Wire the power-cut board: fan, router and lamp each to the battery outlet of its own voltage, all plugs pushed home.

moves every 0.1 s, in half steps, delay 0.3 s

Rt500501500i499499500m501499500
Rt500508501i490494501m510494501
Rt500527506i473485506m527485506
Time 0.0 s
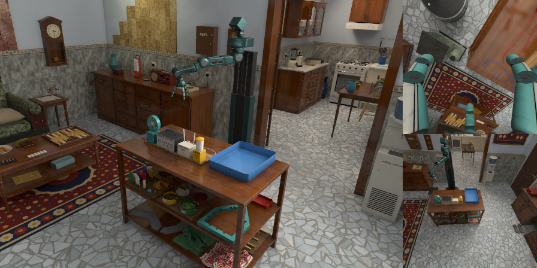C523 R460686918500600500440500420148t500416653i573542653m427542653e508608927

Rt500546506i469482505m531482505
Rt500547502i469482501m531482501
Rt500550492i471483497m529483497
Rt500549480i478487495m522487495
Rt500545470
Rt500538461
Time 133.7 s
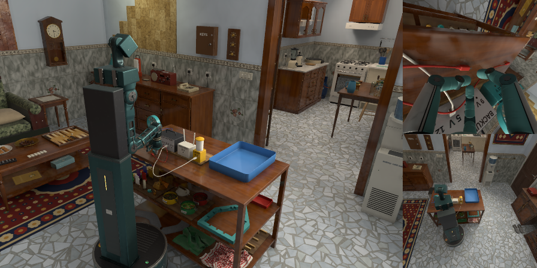C523 R418748754469577556463436567021t500508632i521512652m479512653e393706680

Rt500507488
hold
Rt500500497
R500502500t500499498
R500514500500498500500
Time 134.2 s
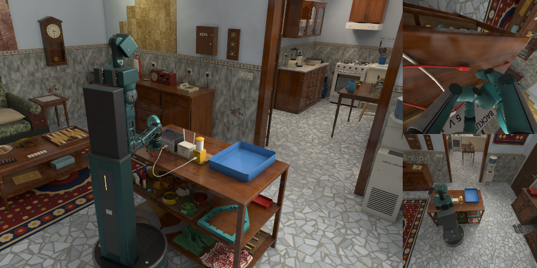C523 R418748754469577556463436567035t500530607i520512652m480512652e393706680

R500528500500496500500
R500532500500494500500
R500530498500494500500
R500526498500496500500t500501501
R500522500
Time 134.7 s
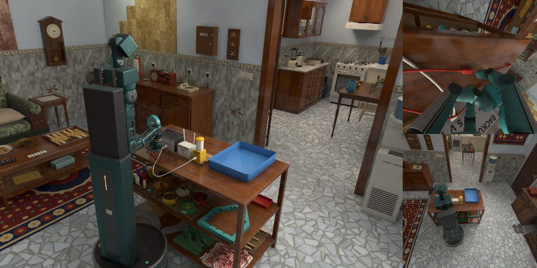C523 R418754754467577555461436566034t500529605i520512652m480512652e393706680

R498516500500498500500
R498512500
hold
hold
hold
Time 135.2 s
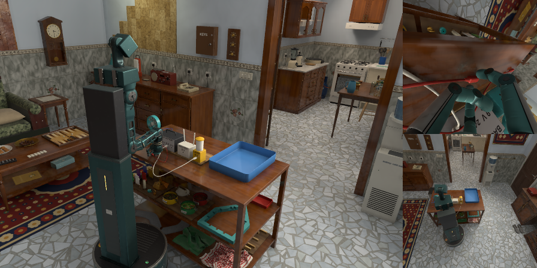C523 R418759754466577554459436565035t500530606i520512652m480512652e393706680

Ri482489495m518490496
Ri476486487m524486487
Ri476486486m524486486
Ri476486481m524486481
Ri476486481
hold
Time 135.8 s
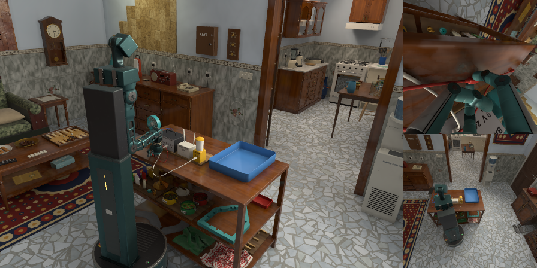C523 R418758754466577554459436565021t500530606i511506650m488507651e393706680

hold
hold
hold
R500476500504500497500
R502450500505500495500
R513428492507508495500
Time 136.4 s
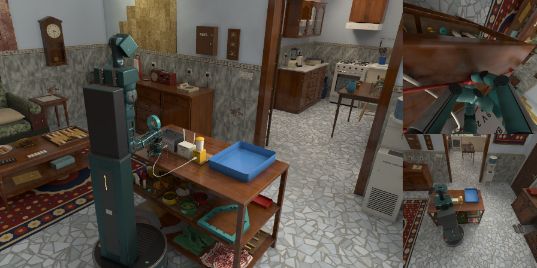C523 R418759754466577554459436565020t500530606i510506649m488507650e393706680

R526420486509520495500
R549436475509542495500
R566460467510560497500
R575480461508568499500
R579488461506568501500
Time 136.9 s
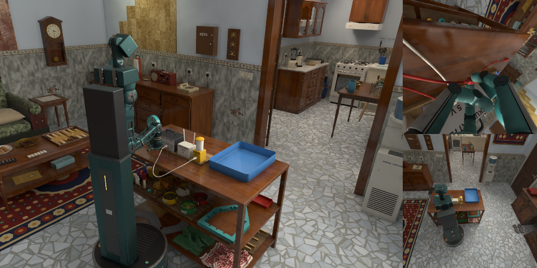C523 R426741750483574565470433568020t500530606i510506649m488507650e390706677

R580498463503570504500
R580508465501570506500
R580522467497568508500
R579534471493566511500
R568540481493558511500
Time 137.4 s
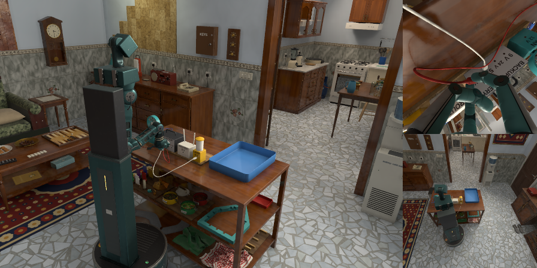C523 R448740740523571566517430570020t500530606i510506649m488507650e387706676

R555538492493544509500
R541530506497526506500
R530520516499510504500
R516510514
hold
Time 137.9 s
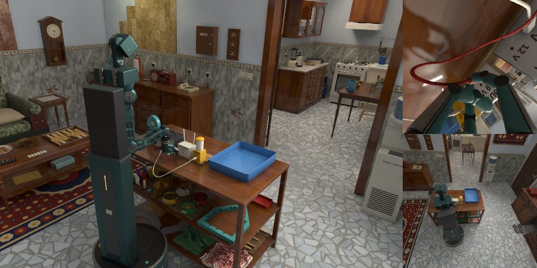C523 R463749737540577550548436560020t500530606i510506649m488507650e395706682

R500500500
hold
hold
hold
hold
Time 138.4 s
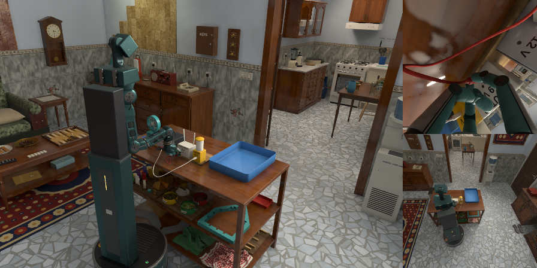C523 R465750739540577550549436560020t500530606i510506649m488507650e397706683

hold
R502498500
R506496501502500498500
R510496501503500495500
R510496501
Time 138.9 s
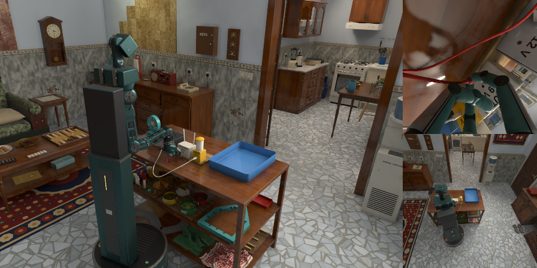C523 R465750739540577550548436560020t500530606i510506649m488507650e397706683

R508494501504500497500
R508494501504500497500
R508496499504500497500
R510496501504500497500
R510494501504500497500
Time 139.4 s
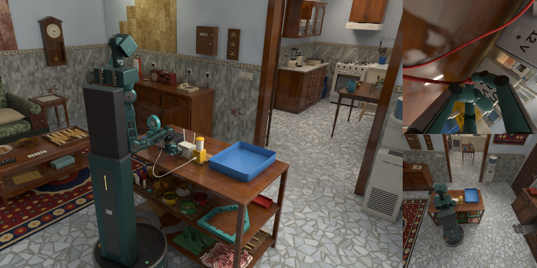C523 R467749739542574552547433558020t500530606i510506649m488507650e397706683

R510494501504500497500
R508496503
R507498507
R507500509
R507500509
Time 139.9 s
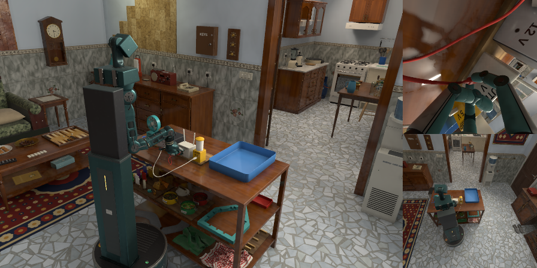C523 R470748739543572554545431556020t500530606i510506649m488507650e398706684

R505500507
R507500509
R510500513
R512500514
R512498516
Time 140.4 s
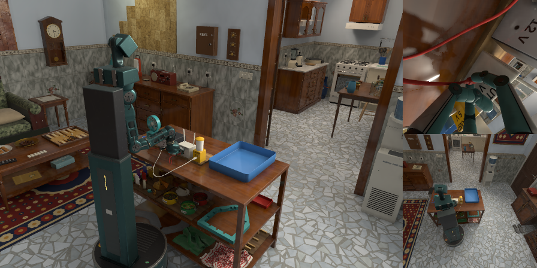C523 R471748741543572554546431556020t500530606i510506649m488507650e400706685

R515498518
R517498520
R517500522
R520500526
R519502524
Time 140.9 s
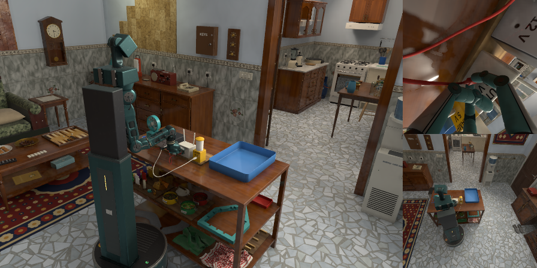C523 R472748741543573553546431556020t500530606i510506648m488507649e401706686

hold
hold
R505500505
R500498500
hold
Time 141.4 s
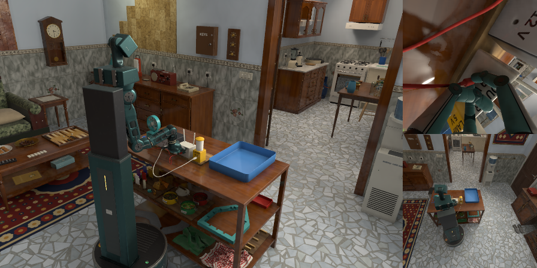C523 R474748744543572554546431556020t500530606i510506648m488507649e403706687

hold
Ri493496494m507496495
Ri512507498m487507498
R500500502m488507497
Ri512507497m488507497
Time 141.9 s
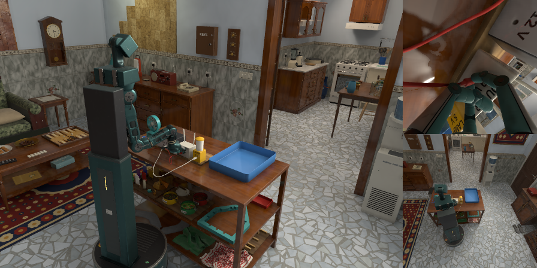C523 R473747744543572554545431556021t500530606i510506649m488507650e402706687

Ri510506499m485509499
Ri508505501m487508503
Ri506503504m490506507
Ri502501506m504498505
Ri495497505m512493503
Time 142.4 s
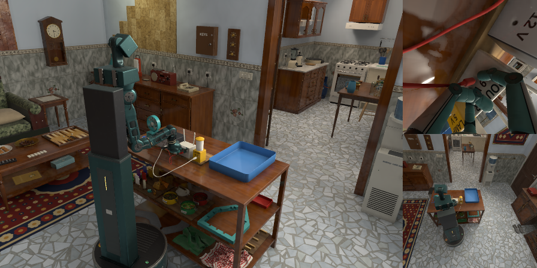C523 R473747744543572554545431556041t500530606i524514645m475515645e402706687

Ri491495504m513493503
Ri488493501m511494501
Ri489494497m501499499
R502500500i494497493m496502497
R495500495i503501495m490506496
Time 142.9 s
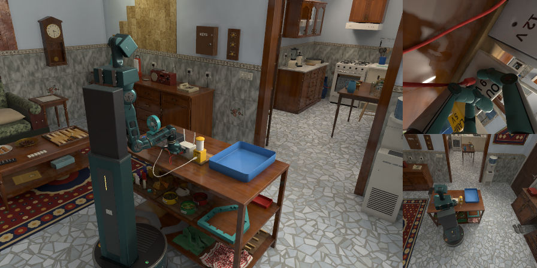C523 R473747744544572554545430556027t500530606i516509651m485509651e402706687

R492500489i509505498m494504498
R490502483i512507501m498501501
R487502482i506503504m502499503
R488502484i501500505m503498504
R490502487i497498505
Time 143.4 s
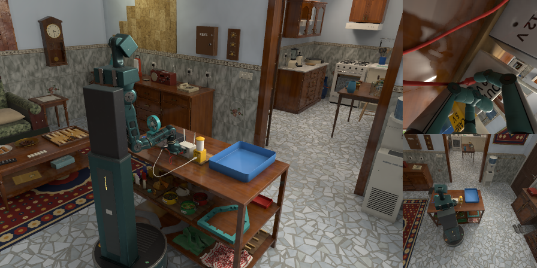C523 R472747741544572554545430556036t500530606i521512646m478513648e401706686

Rm502499502
hold
R500500500
hold
Ri491495500m509495500
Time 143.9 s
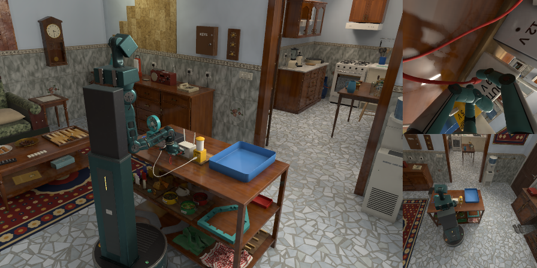C523 R470748739544572554545430556033t500530606i519511652m481511652e398706684

Ri477486487m524486486
Ri476486486m524486485
Ri476486482m525486482
Ri476486481m524486481
hold
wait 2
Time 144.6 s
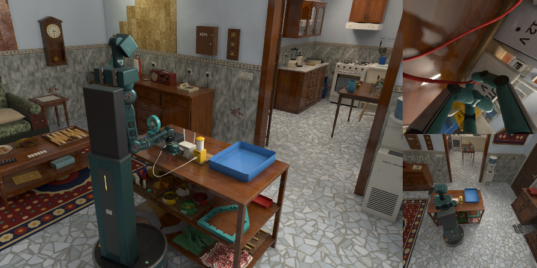C523 R470748739544572554545431556020t500530606i511506650m489506650e398706684

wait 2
R502498500
R505498503
R507498507
R510498511
R512498514
R515500518
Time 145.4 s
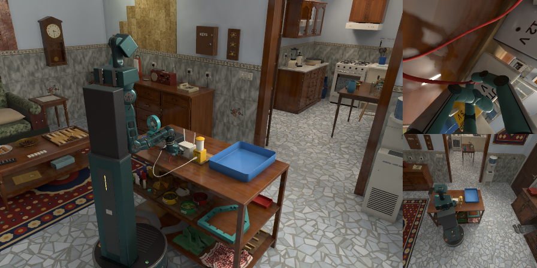C523 R470748740543572554546431556020t500530606i510506649m489506650e399706684

R517500518
R514498516
hold
hold
R505498503
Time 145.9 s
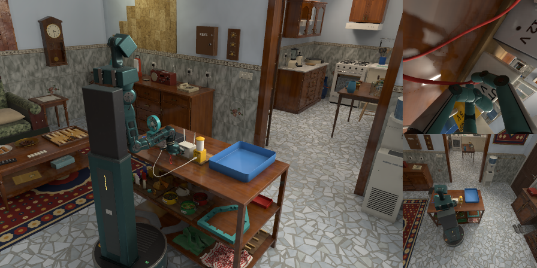C523 R471748740543573554546431556020t500530606i510506649m489507650e400706685

R495498495
R495498495
hold
hold
hold
Ri493496494m507496494
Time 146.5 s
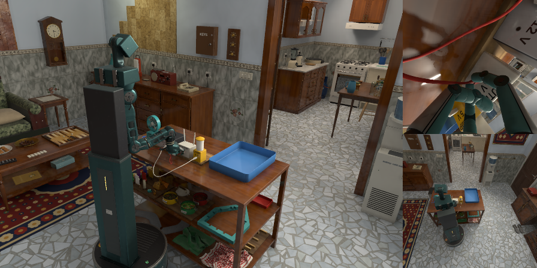C523 R471748740544572554545431556020t500530606i510506649m489507650e398706684

Ri512507497m488507497
hold
Ri512507497m488507497
Ri510506502m491505502
R500502500i503501505m499501504
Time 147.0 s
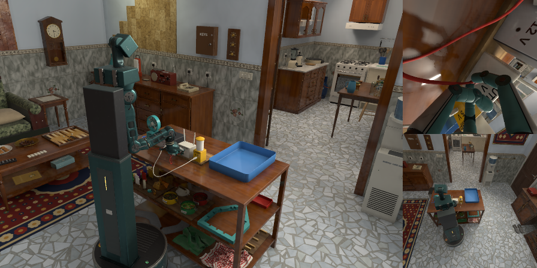C523 R470748739544572554545430556029t500530606i516509646m483510647e398706684

Ri498499505m502499505
Ri496498504m504498504
Ri497498502
Ri499499502m502499501
hold
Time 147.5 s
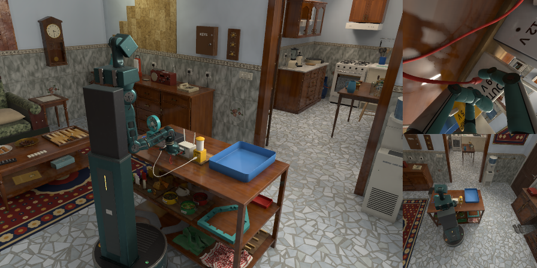C523 R470748739544572554545430556037t500530606i522513651m478513651e398706684

hold
R487482492500500498500
R470466488500496498500
R445464508500480498500
R422472535502462498500
R409482555501454496500
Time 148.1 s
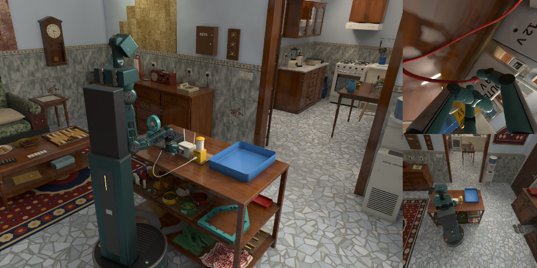C523 R468745738544572554544430556035t500530606i521512653m479512652e396706682

R408490563499452496500
R409494569499450496500
R409494569502450498500
R409492569502450498500
R409494571501452496500
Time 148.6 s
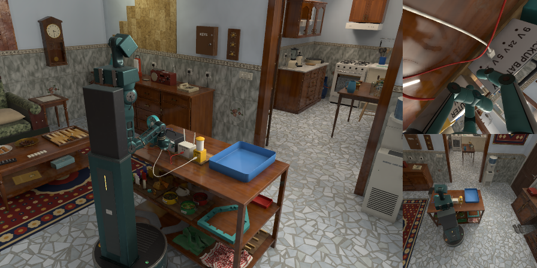C523 R442740754519571568514429569035t500530606i521512653m479512652e392706679

R409496571499452496500
R409500571498450498500
R409504571496450499500
R409506573496452499500
R409506573494452499500
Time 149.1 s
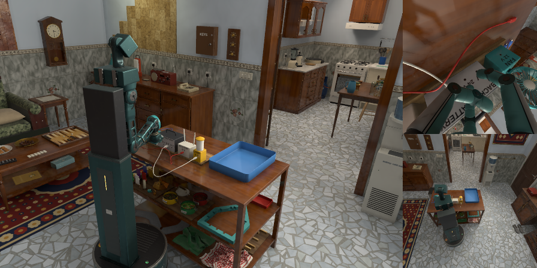C523 R419739770494571570484430569035t500530606i521512653m479512652e395706685

R411508573490452499500
R411510573486452500500
R413512571484454500500
R426516561486460498500
R444520548488468498500
